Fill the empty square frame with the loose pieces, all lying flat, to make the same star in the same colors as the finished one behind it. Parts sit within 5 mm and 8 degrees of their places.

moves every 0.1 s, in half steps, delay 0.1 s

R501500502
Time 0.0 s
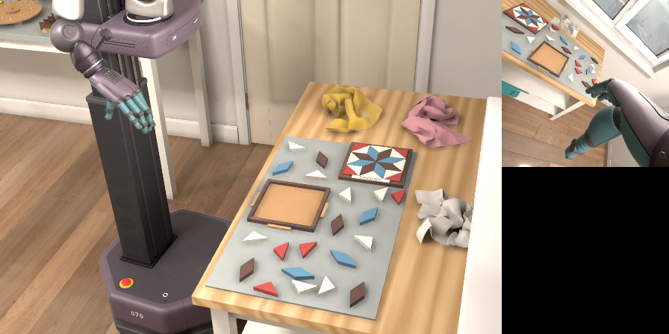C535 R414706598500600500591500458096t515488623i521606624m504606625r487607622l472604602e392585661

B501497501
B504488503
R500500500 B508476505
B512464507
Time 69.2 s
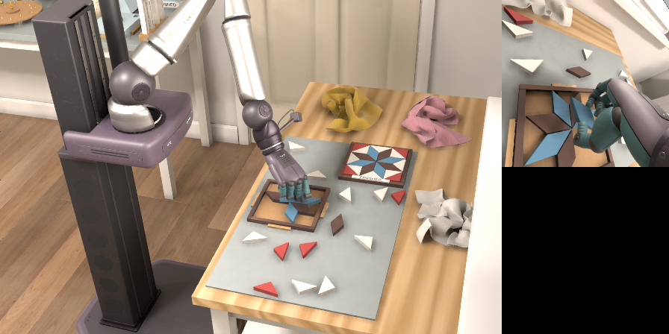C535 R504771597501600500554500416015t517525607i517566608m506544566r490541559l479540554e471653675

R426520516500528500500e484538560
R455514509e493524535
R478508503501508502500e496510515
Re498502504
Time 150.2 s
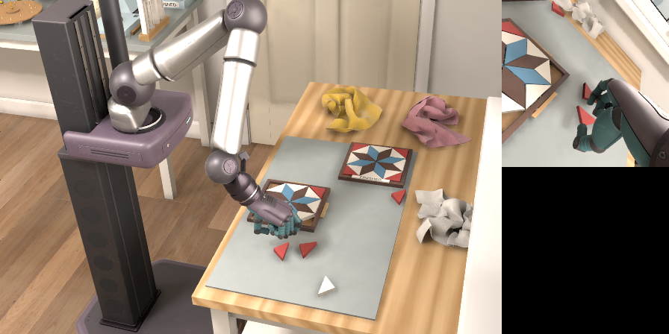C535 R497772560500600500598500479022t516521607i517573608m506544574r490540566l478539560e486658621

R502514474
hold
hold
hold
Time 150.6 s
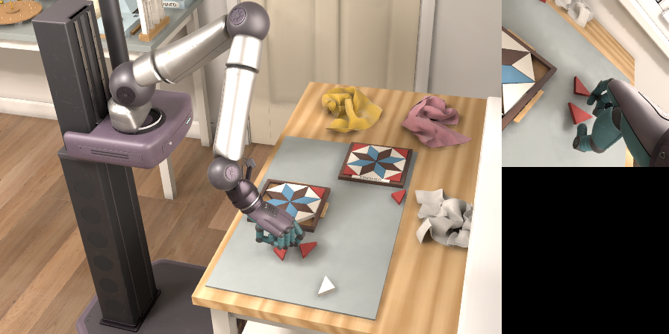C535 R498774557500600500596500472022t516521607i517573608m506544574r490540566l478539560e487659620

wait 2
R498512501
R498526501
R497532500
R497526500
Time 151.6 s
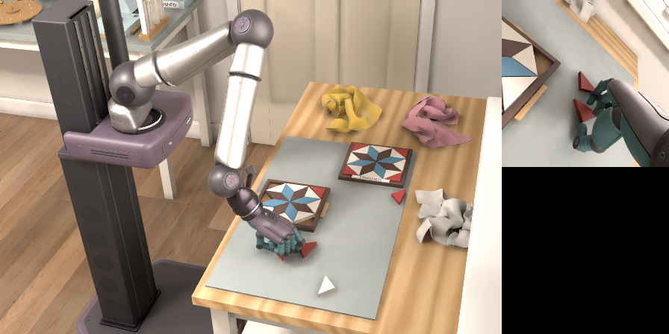C535 R497779557500600500596500471022t516521607i517573608m506544574r490540566l478539560e488664618

hold
Ri501495500
Rt500502500i500495500
Rt500498500i500499500
Rt500499500i500498499m500500499r500500499l501500499
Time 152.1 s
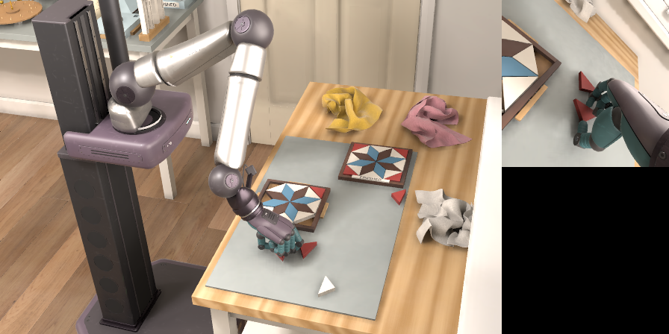C535 R498779557500600500596500471016t517525606i517567608m506544574r490540566l478539560e488664618

Ri500499499m500500497r500500497l501500497
Rt500502499i500497499
Rm500500497r500500497
Rt500502500m500500497r500501498l500501498
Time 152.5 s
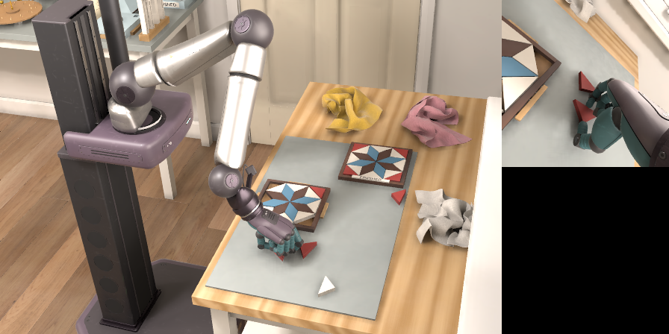C535 R498779557500600500596500471015t517525606i517566608m506544571r490540563l479539557e488664618

Rr500501498
hold
Rm500500499
R497496500
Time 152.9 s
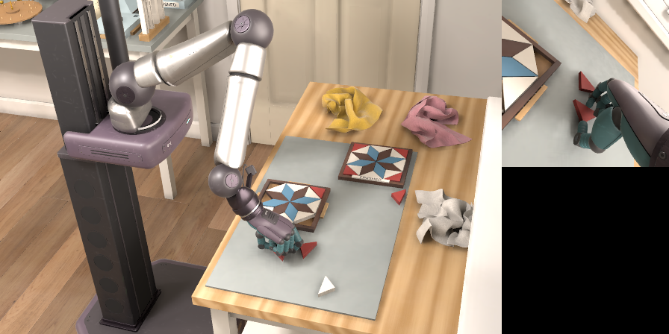C535 R497779557500600500596500471015t517525607i517567608m506544569r490541561l479540555e488663618

R497490500
R497480500
R498472501
R497468507500496500500
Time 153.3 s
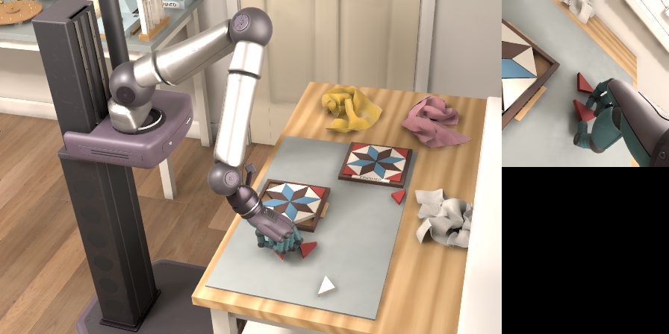C535 R497777557500600500596500471015t517525607i517566608m506544568r490541561l479540555e487661619

R494468516500488500500
R487472531500478500500
R481474545500468500500
R474476557500462500500
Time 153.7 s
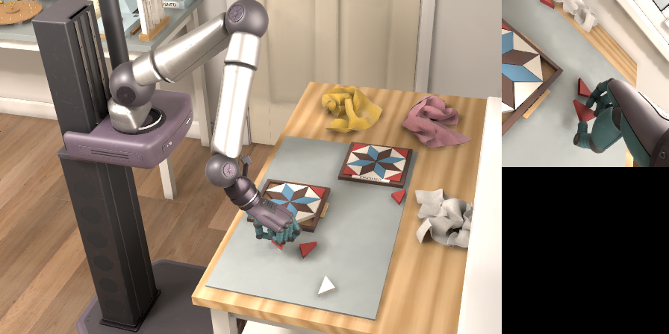C535 R496772561500600500598500481015t517525607i517566608m506544568r490541561l479540555e485657621

R472480564502460499500e493482517
R471486567502460499500
R471492570500460500500
R472498568500460500500
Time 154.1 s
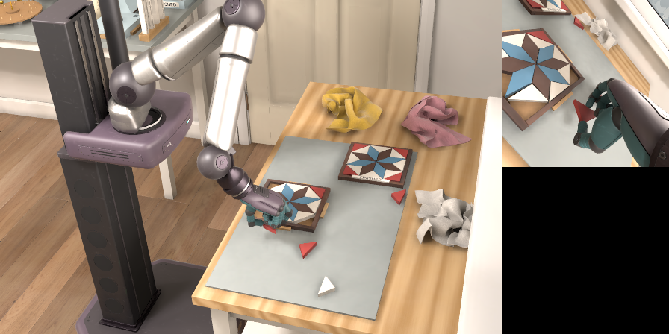C535 R491769572500600499600500505015t517525607i517566608m506544568r490541561l479540555e484654624

R472502568501460502500
R471510567503458500500
R473514566503458500500
R474520557500462500500
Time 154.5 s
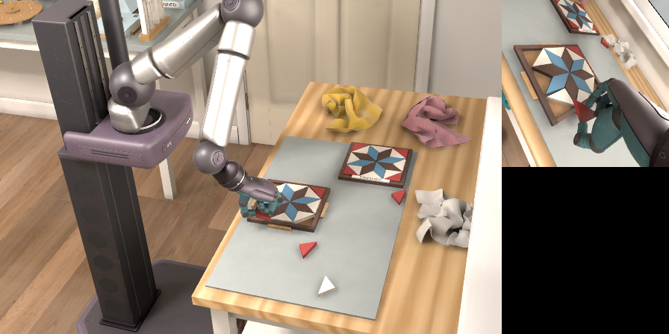C535 R487770584500600500596500529015t517525607i517566608m506544568r490541561l479540555e484653626

R479520547500470500500e513518508
R485518530500480500500
R492510516
hold
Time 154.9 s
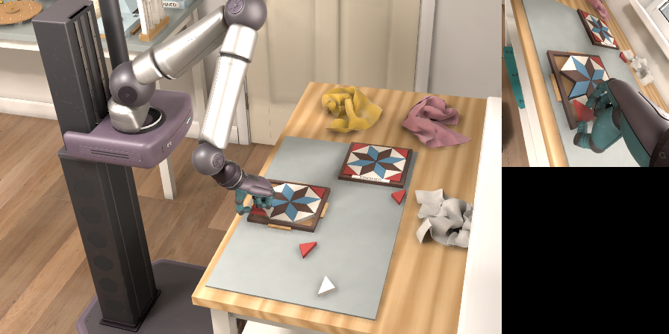C535 R484773590500600499591500542015t517525607i517566608m506544568r490541561l479540555e486656627

hold
hold
R498506501
R498512501502502499500
R500514500
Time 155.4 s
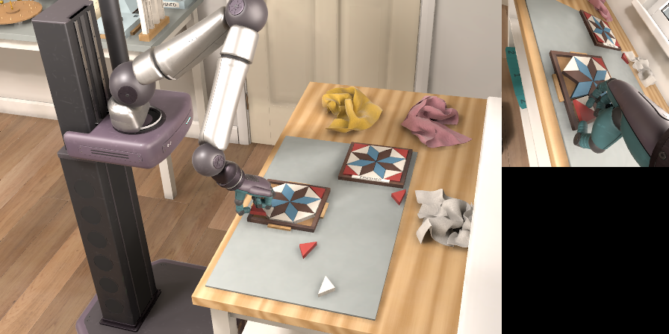C535 R484774590500600500590500543015t517525607i517566608m506544568r490541561l479540555e486657626

R503510500
R506504501500502500500
R505502504
R505502504
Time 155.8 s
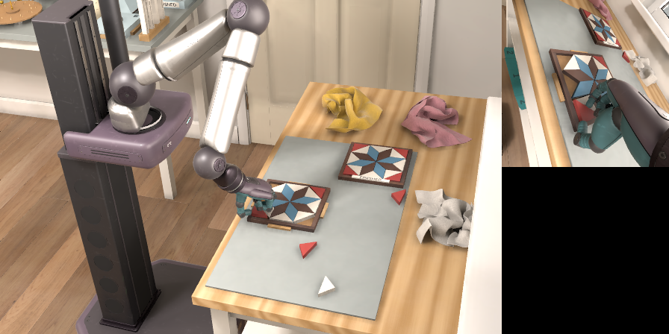C535 R485776591500600500591500542015t517525607i517566608m506544568r490541561l479540555e487658626

hold
R500504500
R497504500i500498500
R497504500i500499500
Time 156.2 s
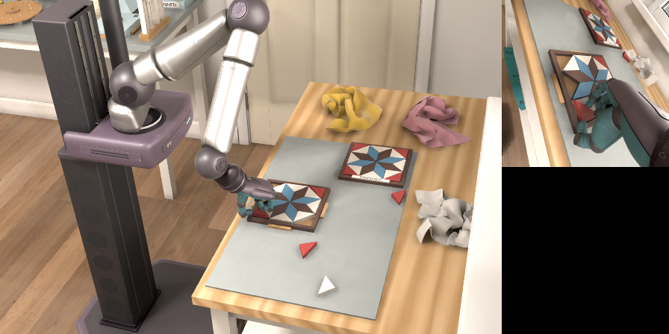C535 R485777591500600500591500541015t517525607i517566608m506544568r490541561l479540555e487658626

Rt500499500i500501500
Rt500496501i500503500
Rt499494502i499505500
Rt499497500
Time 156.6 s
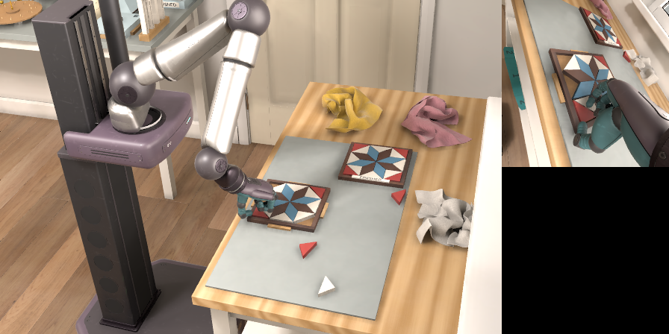C535 R485777591500600500591500541020t517522608i517569608m506544568r490541561l479540555e487658626

Rt500499499
Ri500502500
hold
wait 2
R499490498
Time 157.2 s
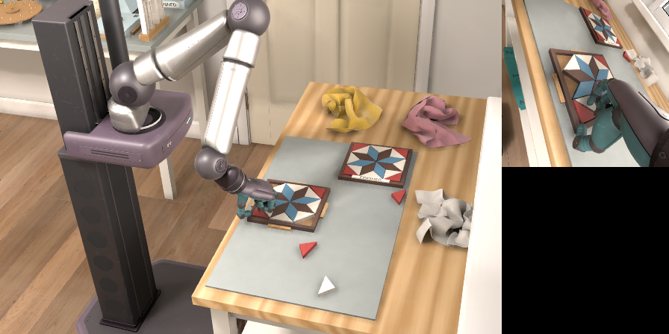C535 R485777591500600500591500541022t517521607i517572608m506544568r490541561l479540555e487658626

R500480497
R509472479500508500500m500500502r500500501l500500501
R522472458500516500500m500500504r500500502l500500502
R539474426500526500500m500500504e495494489
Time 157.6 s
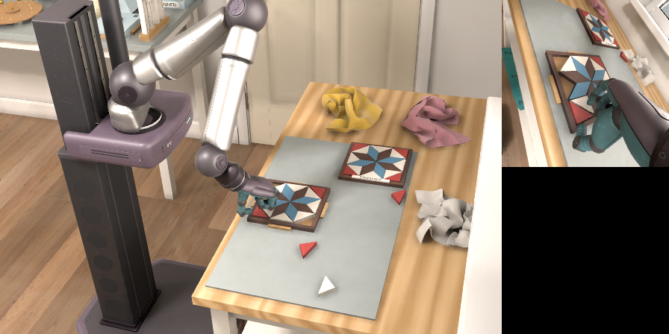C535 R487773588500600500592500538022t517521607i517572608m506544570r490541562l478540556e485655626

R551476405500532500500m500500503r500500502l500500502e499502481
R557480394500536500500m500500502r500500502e503510473
R559484390499538498500r500500502e505514469
R561490389499538498500m500500501r500500502l500499501e506520467
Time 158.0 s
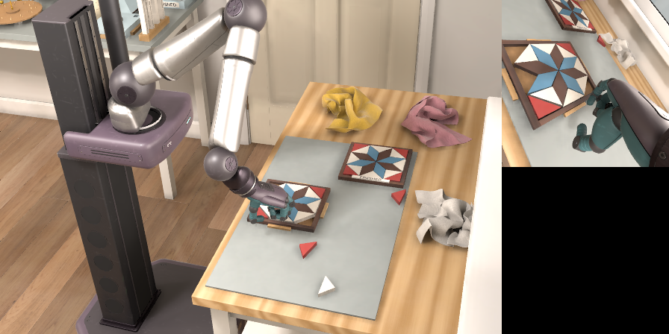C535 R496770571500600501598500519022t517521607i517572608m506544573r490541565l478540558e485656622

R561492389499538498500e507524465
R560496387500538500500e509530464
R561500389500538500500l501500501
R561504389499538498500
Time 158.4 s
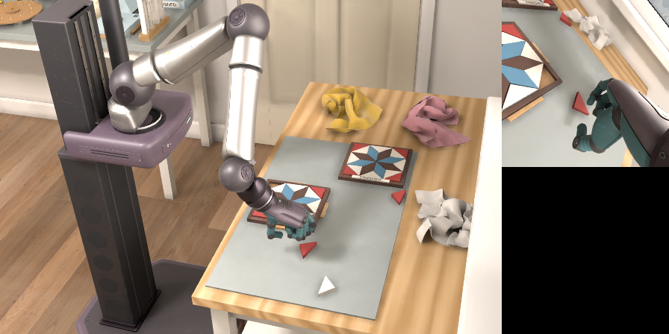C535 R507769552500600501600500497022t517521607i517572608m506544574r490541566l478539559e487661616

R561508389497538500500
R561512389497538500500
R559516392497536500500e511556460
R549518409499532498500e510556461
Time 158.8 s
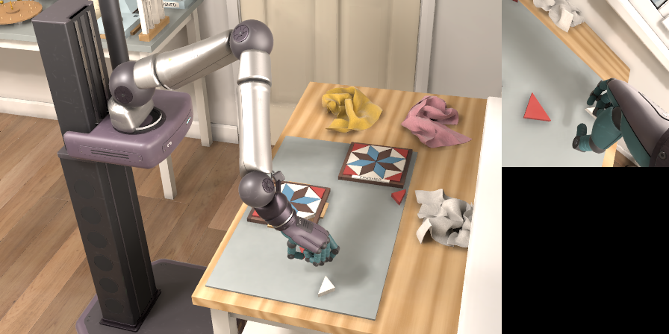C535 R518771533500600501597501475022t517521607i517572608m506544574r490541566l479539560e488669608

R538520432499524498500
R520514459499516498500
hold
hold
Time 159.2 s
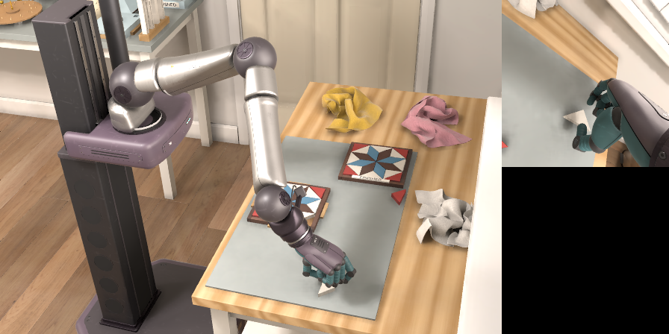C535 R523774524500600501593500464022t517521607i517572608m506544574r490541566l479539560e489675604

hold
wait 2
R498512501
R498526501
R498532501
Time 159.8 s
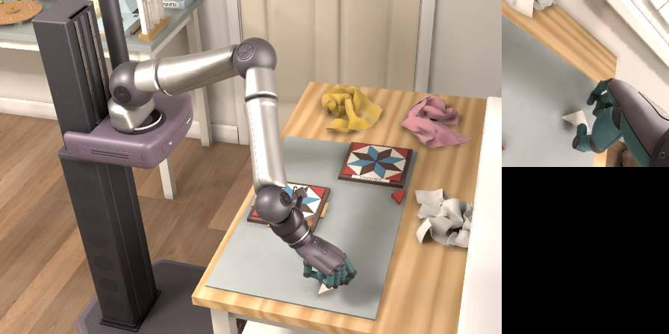C535 R523775524500600500593500464022t517521607i517572608m506544574r490541566l479539560e489676604

R500526500
R500514500
R498506501
hold
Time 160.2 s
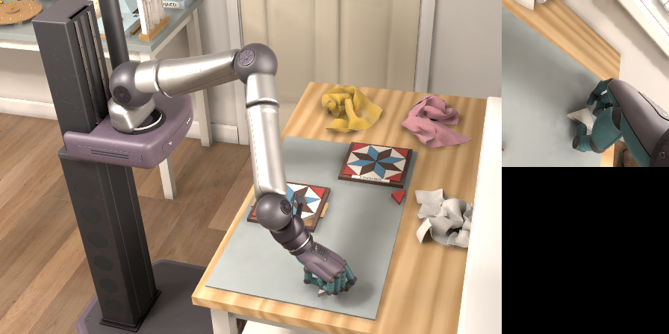C535 R524779524500600500593500464022t517521607i517572608m506544574r490541566l479539560e490678603

Rt500506500i500495500
hold
Ri500495500
Ri501495500
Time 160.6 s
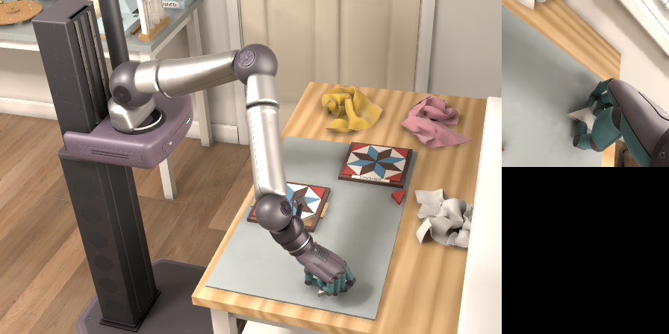C535 R523779524500600500593500464017t517525607i517569608m506544574r490541566l479539560e490678603

Rt500498499i500498499l500500499
Rt500499499m500500498r500500497l500500498
Rt500502499i500497499m500500497l500500497
Rm500500497r500500497
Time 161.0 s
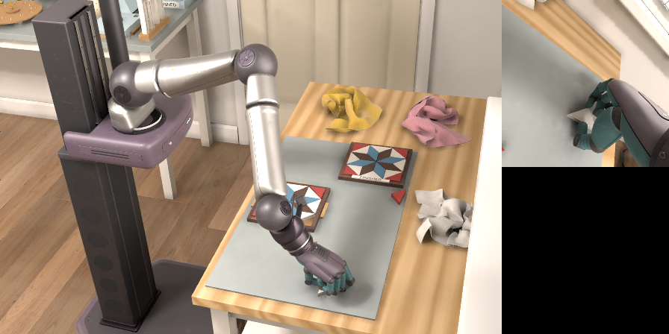C535 R523779524500600500593500464016t517524606i517567607m506544572r490541564l479539558e490678603

Rm500500497r500500497l500501498
Rm500500497
Rl500500499
hold
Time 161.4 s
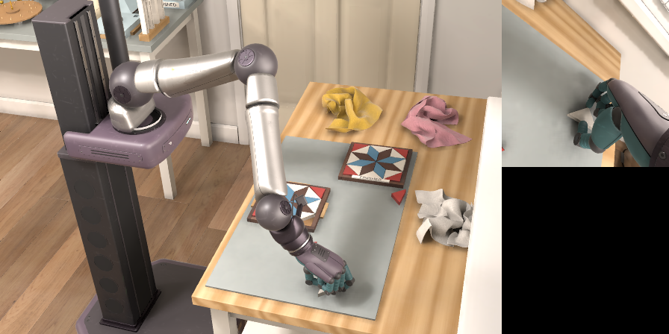C535 R523779524500600500593500464015t517526607i517567608m506544568r490541561l478540555e490678603

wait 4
R501500502
hold
hold
R498500501
hold
hold
R498494501
R498486501
R498476501
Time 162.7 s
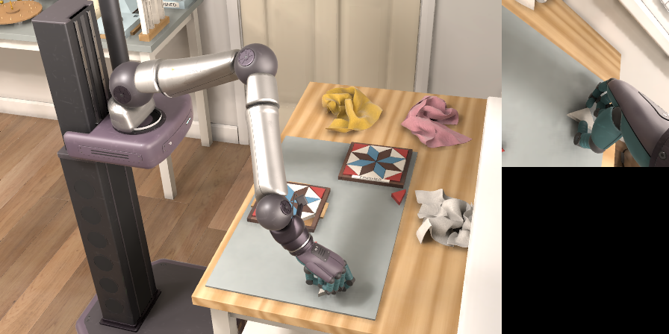C535 R524779524500600500593500464015t517526607i517567608m506544568r490541561l478540555e490677603

R496468505
R489466522e502476528
R479470547e503466542
R468474576498498501500e502452562
